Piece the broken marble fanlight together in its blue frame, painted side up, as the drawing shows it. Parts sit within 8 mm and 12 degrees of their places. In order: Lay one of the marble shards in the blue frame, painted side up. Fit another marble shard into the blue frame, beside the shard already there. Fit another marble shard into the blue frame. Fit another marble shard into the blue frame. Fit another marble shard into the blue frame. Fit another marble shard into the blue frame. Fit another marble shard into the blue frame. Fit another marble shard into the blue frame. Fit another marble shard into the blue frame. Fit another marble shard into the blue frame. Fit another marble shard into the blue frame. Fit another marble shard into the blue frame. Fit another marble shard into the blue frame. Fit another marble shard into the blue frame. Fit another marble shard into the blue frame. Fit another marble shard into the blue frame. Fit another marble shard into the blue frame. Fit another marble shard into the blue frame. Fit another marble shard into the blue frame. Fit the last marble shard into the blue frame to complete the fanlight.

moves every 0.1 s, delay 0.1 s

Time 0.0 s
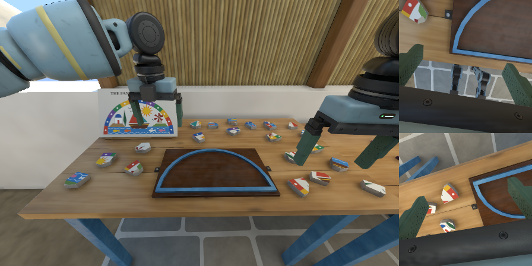C533 R564550296500600500400500506110e624515252 L470550337500600500600500493110e412511288

hold
R511502499500504500500 L490501496
R529506499500511500500 L474502489
R543516498500518500500 L459505482
R550527497500523500500e525523470 L449510478e449508478
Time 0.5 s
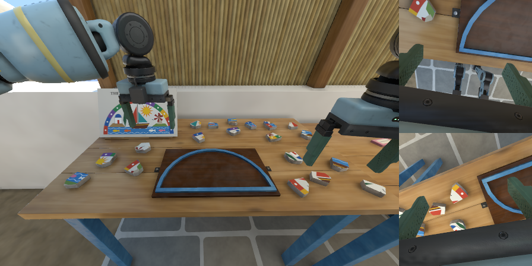C533 R570551296500600500401500514110e627517248 L465550335500600500600500493110e407512286

R549538497500524500500e524525469 L446516477e449512474
R545544497500524500500e520527471 L446521477e451516472
R540548498499523500500e516527475 L448525477e454520470
R535548498500520499500e512524478 L449529478e458523469
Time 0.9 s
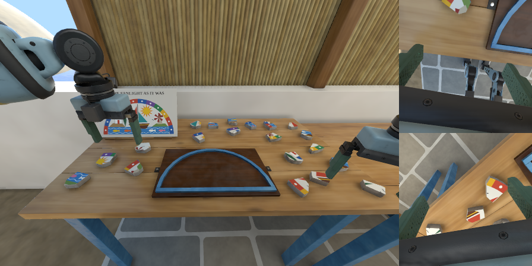C533 R593569295500600500414500551110e637529236 L440558324500600501600500493110e384517275

R528542498500514499500e508519482 L451533479e463525469
R519531499 L453536480e467526467
R511518500 L456537481e471525466
R504507500 L460536482
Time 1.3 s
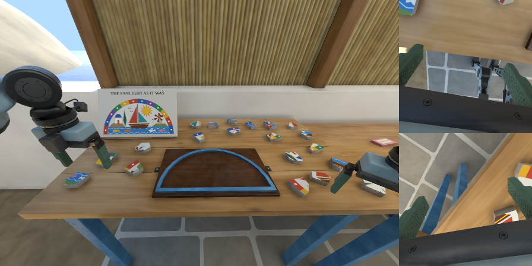C533 R603585295500600499424500565110e641537228 L418573315500600501600500493110e367528261

R501501500 L468532485
L477525489
L486514494
L495505498
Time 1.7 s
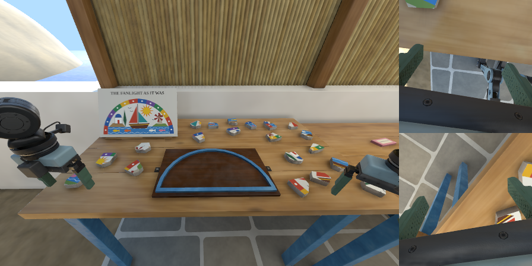C533 R604586295500600500424500565110e642538227 L407585310500600501600500493110e359537249

hold
hold
hold
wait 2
B503497502
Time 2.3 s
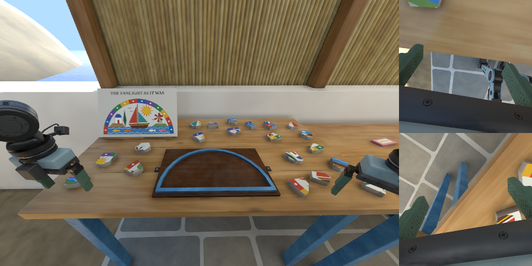C533 R604586295500600500424500565110e641538227 L405586309500600500600500493110e358538248

B508492506
B514486511
B519481514
B523476517
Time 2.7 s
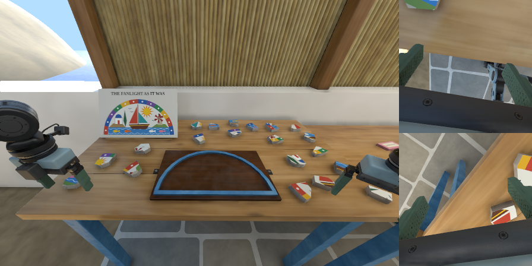C533 R604586295500600500424500565110e641538226 L405586309500600501600500493110e358538248

B527472520
B530469523
B533468525
B534466526
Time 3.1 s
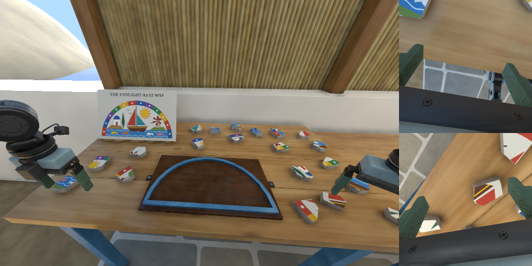C533 R604586295500600500424500565110e641538227 L405586309500600501600500493110e358538248

L499501501499500500500 B535465526
B535465526
B534466525
R499500500 B532468524
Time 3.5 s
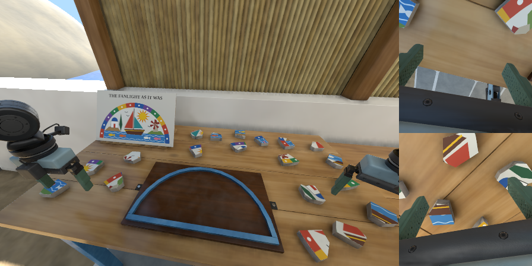C533 R604586295500600500424500565110e639538224 L405586310500600500600500493110e357538248

B529471522
B526474520
B522478517
B517482513
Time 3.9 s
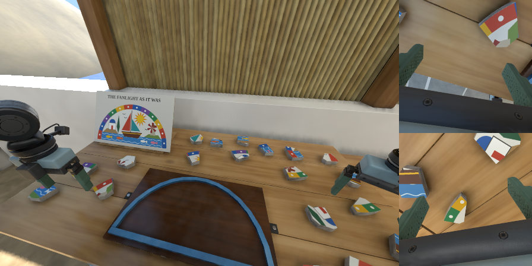C533 R604586295500600500424500565110e640538225 L405586309500600500600500493110e357538248

B512487509
B507493505
hold
L499500499
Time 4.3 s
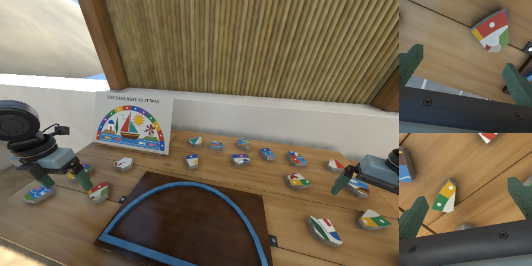C533 R604586295500600500424500565110e641538227 L405586309500600500600500493110e358538248

hold
hold
hold
hold
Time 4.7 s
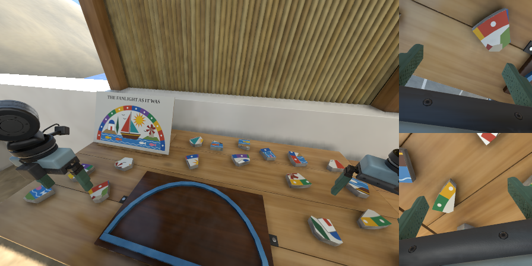C533 R604586295500600500424500565110e641538227 L405586309500600500600500493110e358538248

hold
R494500515500504500466
R487500532500508500500
R481501544500513500500
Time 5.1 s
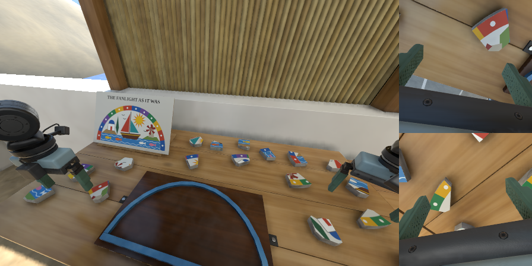C533 R602586299500600500426500568098e640537230 L405586309500600500600500493110e358538248

R478501551500517500500
R478500554500520500500e471487550
R478500555501521499500e467488548
R477500555501522499500e463492546
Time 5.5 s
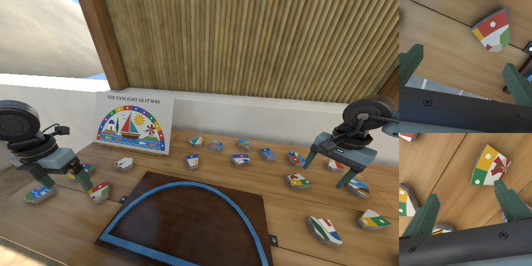C533 R593586321500600499447501585076e631532250 L405586309500600500600500493110e358538248

R477501555501523500500
R477501555501522500500
R478504553501521499500
R481509547501518499500
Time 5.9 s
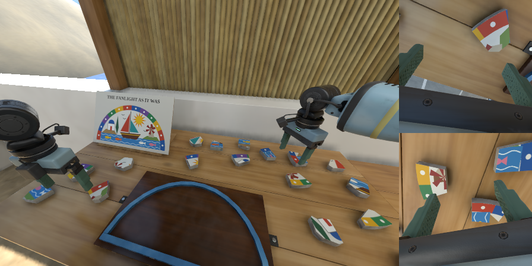C533 R582586345500600499477501597076e613530270 L405586309500600500600500493110e358537248

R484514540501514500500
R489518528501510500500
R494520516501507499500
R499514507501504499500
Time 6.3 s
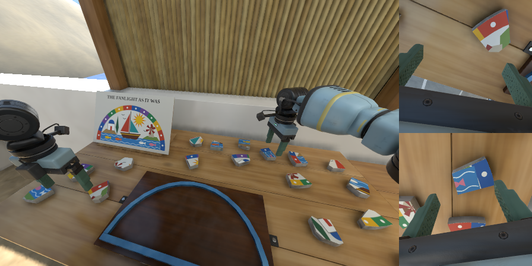C533 R576593360500600499497501600076e592536284 L405586309500600500600500493110e359537248

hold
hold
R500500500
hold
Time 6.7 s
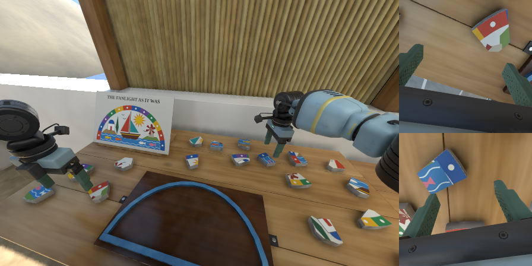C533 R576595361500600500499500600076e590538285 L405586309500600500600500493110e358538248

hold
R495491493500496500500
R489483486500492500500
R483487478500489501500
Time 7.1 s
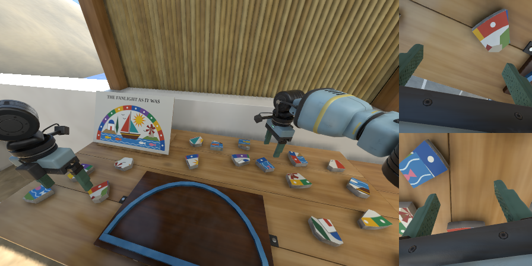C533 R574593359501600500495500600076e591537284 L405586309500600500600500493110e358538248

R480500472500488501500
R485510479500490500500
R492514489499494500500e506501496
R496511496499497501500
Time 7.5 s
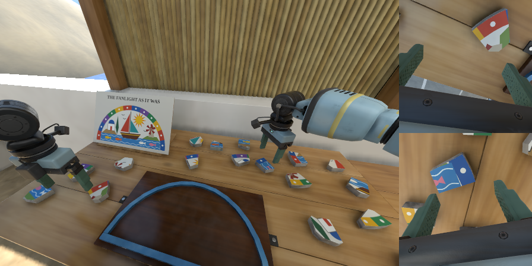C533 R568593350501600500480500598076e600534280 L405586309500600500600500493110e358538248

R499504499
R501501500500500500500
hold
R500498499
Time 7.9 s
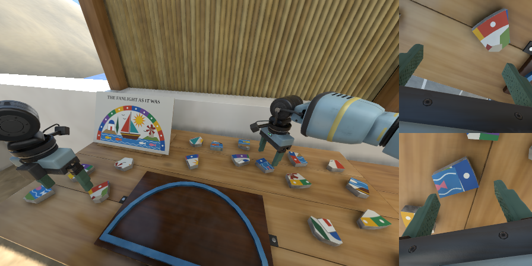C533 R567596349500600500478500598076e601535279 L405586309500600500600500493110e358538248

R497491494
R495485490500501500500
R495496491
R496512494500501500500
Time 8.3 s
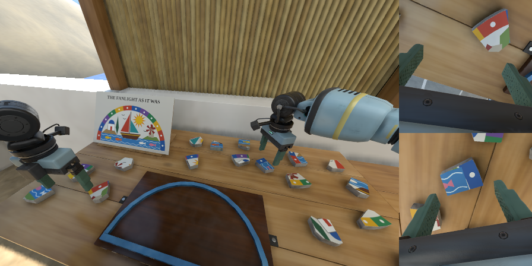C533 R566592346500600500479500598076e602533278 L405586309500600500600500493110e358538248

R499514497
hold
hold
hold
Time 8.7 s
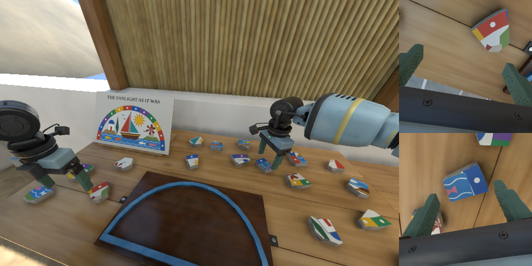C533 R565596345500600500480500598076e603534278 L405586309500600500600500493110e358538248

R499502501
R500505501
R500511501
R500516500
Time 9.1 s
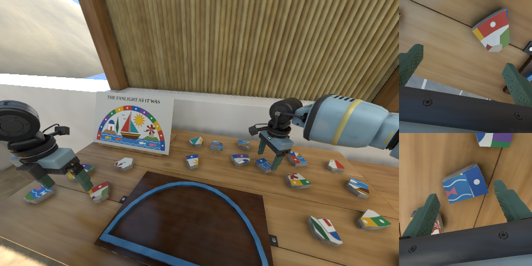C533 R565597345500600500480500598076e603534278 L405586309500600500600500493110e359538248

R500515500
R500510500
hold
hold
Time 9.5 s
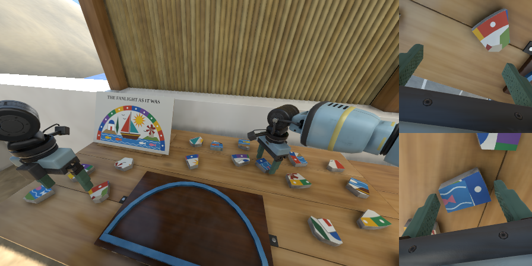C533 R565603345500600500480500598076e603537279 L405586309500600500600500493110e358538248

R501500500500500500462
hold
R500500500
hold
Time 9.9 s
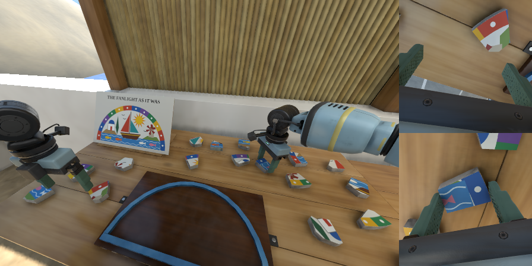C533 R565603345500600500480500598062e603537278 L405586309500600500600500493110e358538248

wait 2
R500487500
R498473498500502500500
R492467487500510500500
R485470472500520500500e511477488
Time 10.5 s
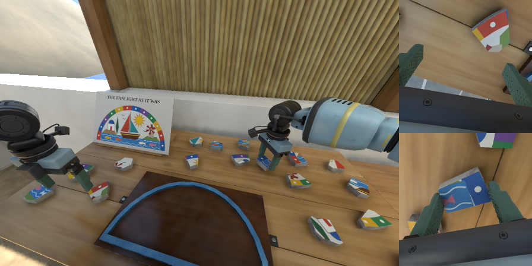C533 R565597345500600500481500598061e603535278 L405586309500600500600500493110e358538248

R479480461500528500500e514478485
R476491454499534500500e513483486
R474498453499537501500e510483487
R475500454500538501500e505483490
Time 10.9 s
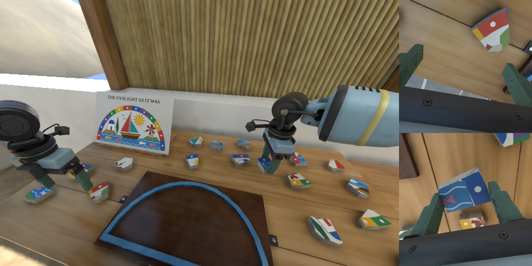C533 R558589332500600501513499599061e609526272 L405586309500600500600500493110e358538248

R476500454499539500500
R476499454499540500500
R475499454499541500500
R475499455500541501500e495484496
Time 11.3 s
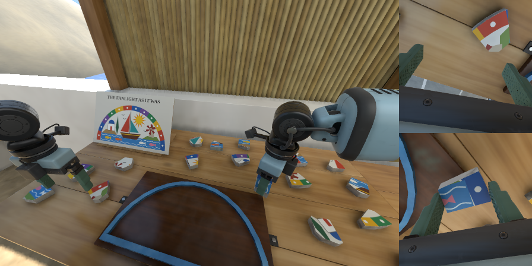C533 R546588309501600500571500570061e611520268 L405586309500600500600500493110e358538248

R475500455500540501500e491481497
R475500454499539500500e487481500
R475499453499538500500e483482502
R476500454499534500500e485491506
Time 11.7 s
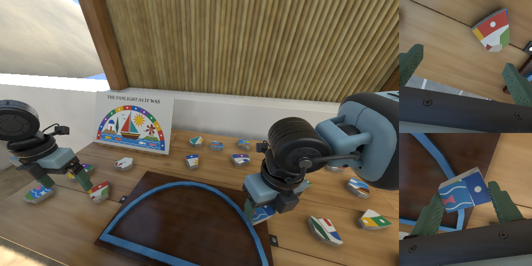C533 R536589289500600500598500517061e607512267 L405586309500600500600500493110e358538248

R477502456499530500500e486506513
R482505466500522500500e488513515
R487508477500514501500e489510512
R493506488499508501500
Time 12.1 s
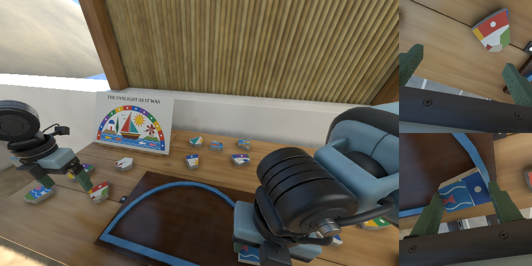C533 R527590271501600500597499474061e600512272 L405586309500600500600500493110e359538248

hold
hold
hold
R501502502
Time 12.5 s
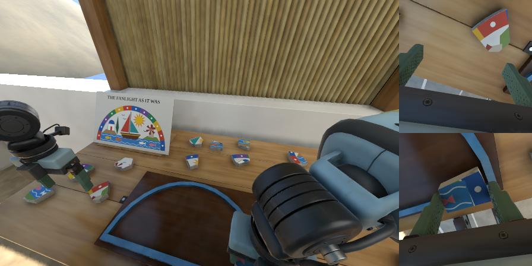C533 R525592268500600499594500467061e599513273 L405586309500600500600500493110e358538248

R502504503501499500500
R501507502
R500510500
R500511500
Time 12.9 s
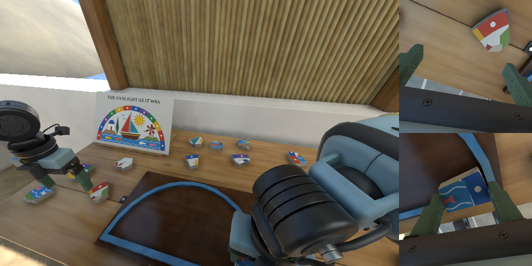C533 R525593269500600500595500468061e599514274 L405586309500600500600500493110e358538248

R500511500
R500510500
R500510500
R500506499
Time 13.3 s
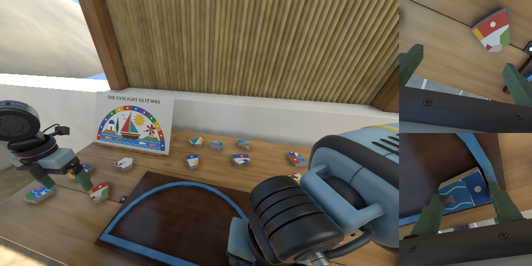C533 R525598269500600500595500468061e598517276 L405586309500600500600500493110e358538248

R501502498
hold
R501499499
R501499499
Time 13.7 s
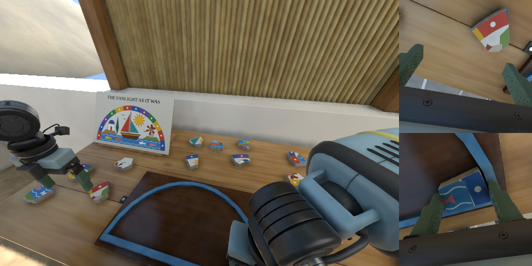C533 R526600268500600500595500468061e598518276 L405586309500600500600500493110e358538248

R501500499500500500510
R500500500500500500507
R500500500
hold
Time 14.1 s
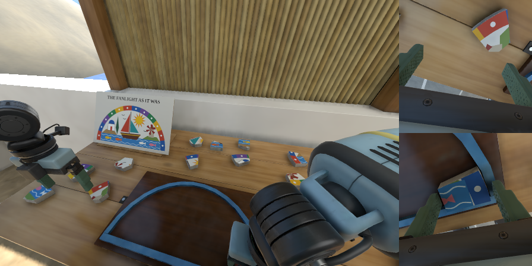C533 R526600268500600500595500468069e598518276 L405586309500600500600500493110e358538248

hold
hold
R500488500 L511502504500514500464
R502477502500501500500 L522506508500529500500
R514477513500506500500e519489483 L524513508500537500500
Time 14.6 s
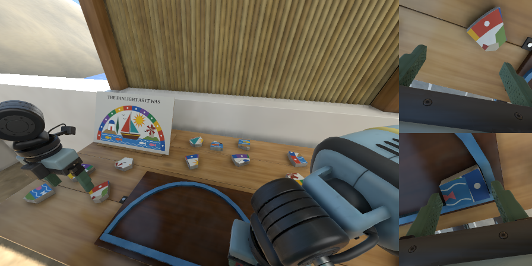C533 R526596268500600500595500468068e599517275 L408587311500600500598500478095e359537249

R528485526499511500496e530497478 L519519506500539500500
R537493534499516500500 L512521503500533500500
R541498537500520499500 L506518501500523499500
R541500538500524499500 L501511500500512499500
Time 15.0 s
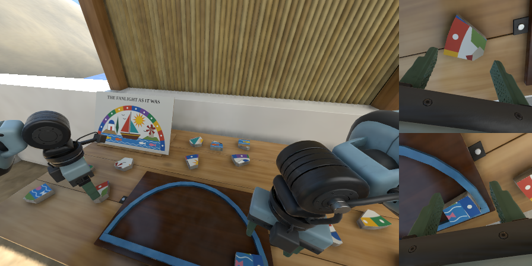C533 R538591280500600499587500450064e610516267 L415595313500600500574500433074e362538256

R541500539500526500500 L500503500
R542501539500527500500
R542501539501527499500
R542501539501527499500e511512492
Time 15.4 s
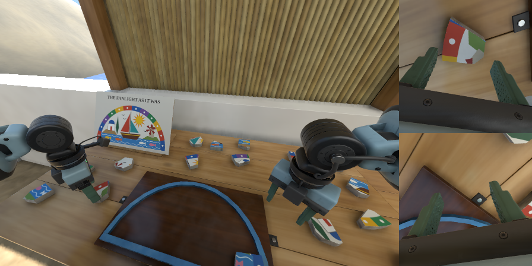C533 R556591297499600499561500421064e621521258 L416596313500600500569500428074e362539257

R541500538500527499500e508511495
R542501538500526499500
R541501538501524499500
R538504535500521499500
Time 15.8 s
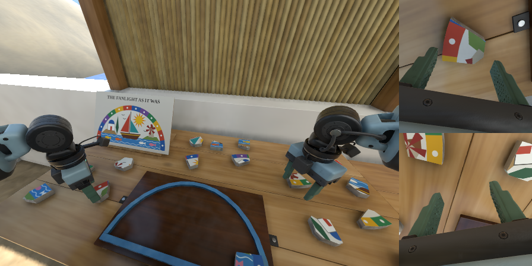C533 R575591314500600499525500403064e625525256 L416596313500600500569500428074e362539256

R533508531500517499500
R522513522501512499500
R511515512501507500500
R504510505
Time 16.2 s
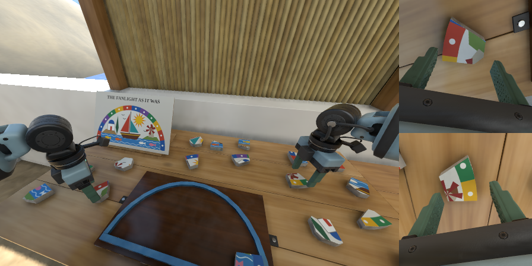C533 R586594324500600499504499400064e624528258 L416596313500600500570500428074e362538256

hold
hold
hold
hold
L501502504
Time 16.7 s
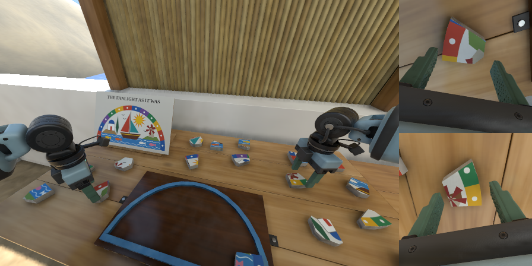C533 R587596326500600500501500400064e624530259 L416596313500600500570500428074e363539256

L502505506500501500500
L502510505
L501514502
L500513500e501500501
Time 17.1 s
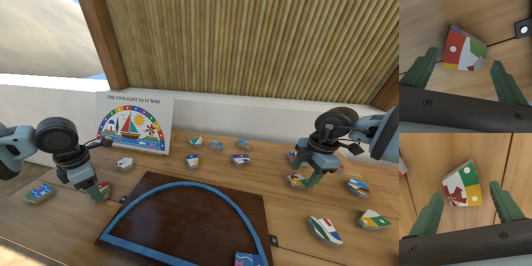C533 R587596326500600500502500400064e624530259 L416599315500600499569499427074e363539258

L500509499
hold
L500501500
hold
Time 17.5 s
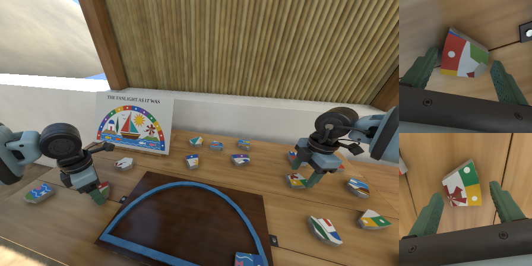C533 R587596326500600500502500400064e624530259 L416603315500600500569500428074e364539258

L500500500500500500463
hold
hold
hold
hold
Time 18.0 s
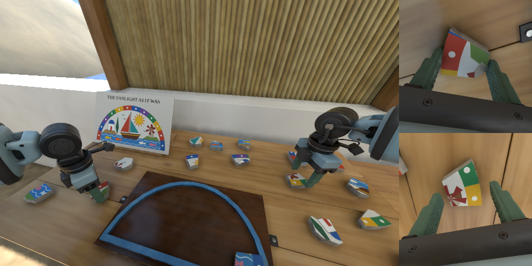C533 R587596326500600500502500400064e624530259 L416603315500600500569500428060e364539258

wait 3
L500487500
L503474499500501500500
L516470496500507500500
L532474491500515500500
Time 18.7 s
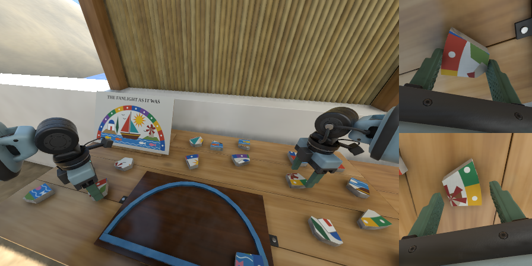C533 R587596326500600500502500400064e624530258 L417597314500600500569500427060e364538258

L546483488500522500500e517487522
L554493485500526500500e522487527
L556498484500529500500e526489530
L556499484500532500500e531491532
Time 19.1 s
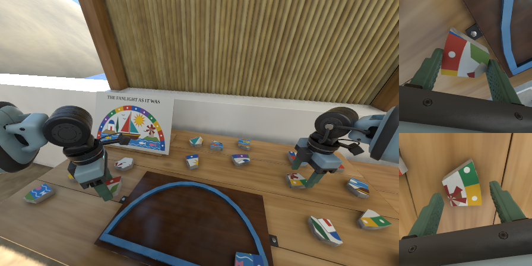C533 R587596326500600500502500400064e624530259 L435590309500600500544500410060e370533267

L557500484500534499500e535491532
L557500483500535499500e538493531
L556499483500535499500e542495530
L556499484499536499500e547497529
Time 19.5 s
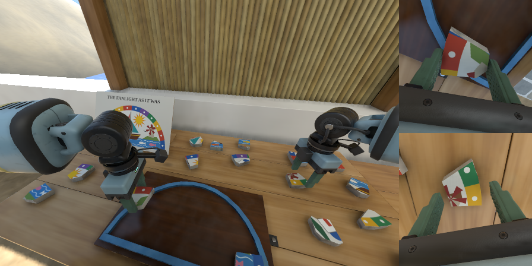C533 R587596326500600500502500400064e624530259 L460590302499600500494500400060e386529281

L556499484500536499500e550497526
L556500484500536500500e552498523
L556500484500535500500e554498519
L556499484500534499500e554501515
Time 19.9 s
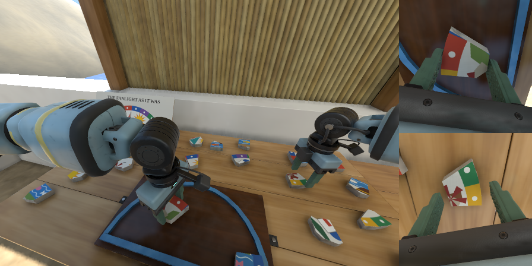C533 R587597326500600500502500400064e624530259 L484590294499600500442499418060e407528292

L556499484500532499500e555503511
L555500484500530499500e557501506
L552502485500526499500
L547502487501521499500
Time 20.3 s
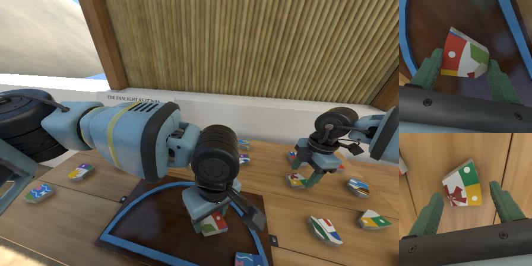C533 R587596326500600500502500400064e624530259 L506590288499600499413499451060e433528297

L534505490501515499500
L521508494500509500500
L510506498500504500500
hold
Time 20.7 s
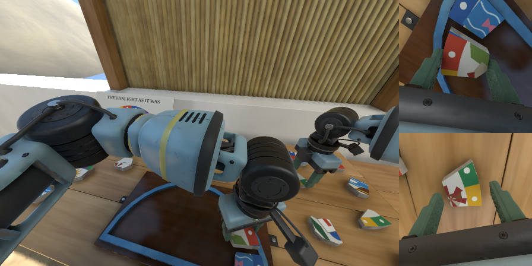C533 R587596326500600500502500400064e624530259 L523592282500600500403500478060e449531297

hold
hold
hold
hold
